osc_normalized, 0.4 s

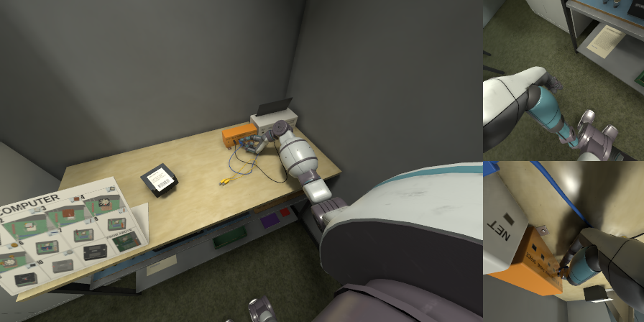R 760 -410 848, 79 60 -9, -25 20 -95, 0, tips 17 49 152, 25 70 155, 9 56 79. L 138 238 651, -18 -44 -88, -40 -79 47, 119, tips 21 14 152, 30 -130 154, 6 -130 154. Base. Head -31 49. Camera 150 -40 1496, 56 -33 -76, -51 -86 0

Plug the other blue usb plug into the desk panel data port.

[-0.094, -0.012, 0.033, -0.313, 0.033, 0.009, 1.00, -0.007, -0.055, 0.027, -0.017, 0.063, 0.028, 0.000, 0.000, 0.007, 0.000, 0.000, 0.000, 0.000, 0.000, 0.000, -1.00, 0.000, 0.000, 0.000, 0.000, 0.000, 0.000, 0.000, 0.000, 0.000, 0.000, 0.000, 0.000, 0.000, 0.000]
